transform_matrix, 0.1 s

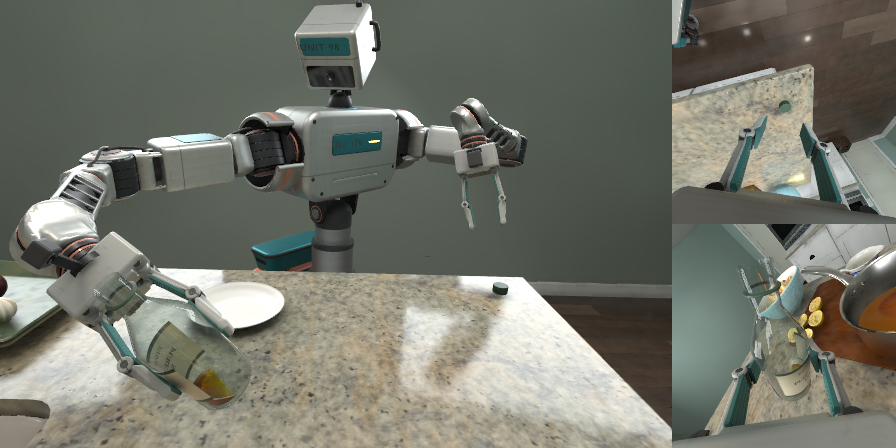R 581 -753 170, 92 24 -31, 3 -83 -56, 70. L 530 34 154, 41 -22 -88, 87 39 31, 58. Camera 964 -919 444, -67 67 -30, 70 71 2
right matrix: 0.395 0.025 0.918 0.581 -0.510 -0.825 0.242 -0.753 0.764 -0.564 -0.313 0.170; gripper: 0.070
left matrix: -0.275 0.869 0.412 0.530 0.894 0.389 -0.222 0.034 -0.353 0.307 -0.884 0.154; gripper: 0.058

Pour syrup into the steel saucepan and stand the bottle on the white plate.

right matrix: 0.424 0.144 0.894 0.531 -0.315 -0.902 0.295 -0.712 0.849 -0.406 -0.337 0.168; gripper: 0.060
left matrix: -0.275 0.868 0.413 0.529 0.894 0.389 -0.222 0.035 -0.353 0.308 -0.883 0.155
